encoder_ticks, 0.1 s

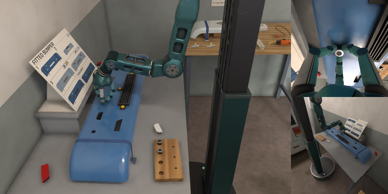R joints 3 4 99 -16 -64 -152, 478 -44 131, 6 3 -100, -88 48 -4, 17, tips 0 -17 151, 13 8 152, -16 9 151. Torso joints 837. Base. Camera 168 988 845, 8 -82 -56, -100 -6 -6
2084,2095,3174,1866,1322,323,17,0,-17,151,13,8,152,-16,9,151,837,0,0,2048

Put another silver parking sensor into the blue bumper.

2083,2095,3174,1865,1323,324,23,0,-21,151,18,10,152,-19,11,151,837,0,0,2048
